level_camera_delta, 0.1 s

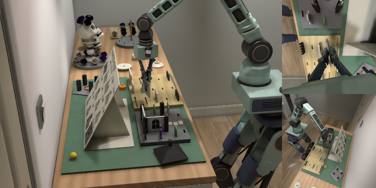R -4 784 1759, -2 100 0, -93 -2 -37, 4. Base. Camera 918, -2 43 90, 100 4 0

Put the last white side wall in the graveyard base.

R503488482501482499496 B500500500
